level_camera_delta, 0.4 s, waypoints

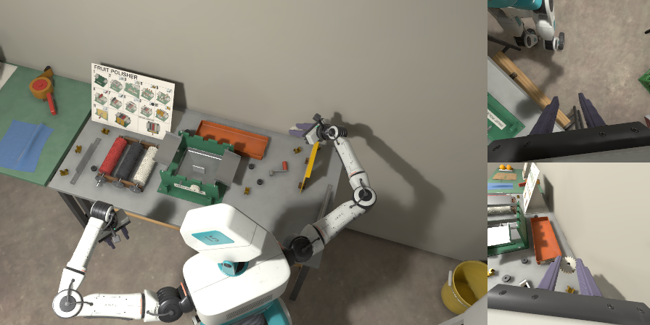R 263 1635 1181, -56 64 53, 69 0 72, 38. L -444 1617 638, 0 100 0, -78 0 -63, 50. Base. Camera 1832, 2 85 52, 100 -2 0

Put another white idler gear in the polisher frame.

R500500500500499500490 L499501500501500500500 B532502577
